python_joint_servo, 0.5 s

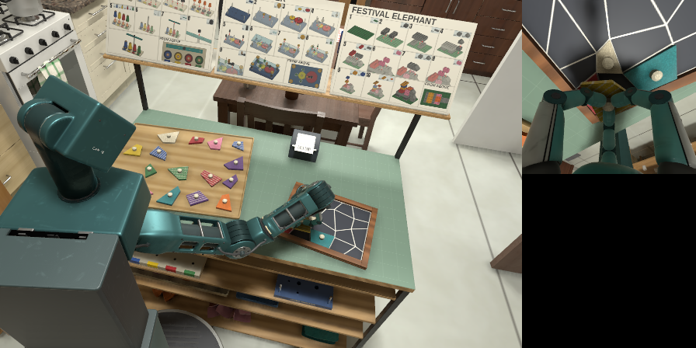R joints 71 52 74 43 -111 121, 324 -485 48, 1 -1 -100, -99 -16 -1, 11, tips 0 -14 135, 11 6 135, -13 8 136. Torso joints 519. Base. Camera -359 -287 965, 70 -5 -71, 1 -100 8
arm.servo_j([1.237, 0.912, 1.285, 0.752, -1.929, 2.108])
arm.gripper.move(0.011)
arm.move_thumb(0.000, -0.014, 0.135)
arm.move_index(0.011, 0.006, 0.135)
arm.move_middle(-0.013, 0.008, 0.136)
torso.move(0.519)
base.move(0.000, 0.000, 0.000)

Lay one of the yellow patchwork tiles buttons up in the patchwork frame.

arm.servo_j([1.258, 0.882, 1.293, 0.707, -1.866, 2.167])
arm.gripper.move(0.000)
arm.move_thumb(0.000, -0.005, 0.129)
arm.move_index(-0.001, 0.000, 0.126)
arm.move_middle(0.001, 0.002, 0.126)
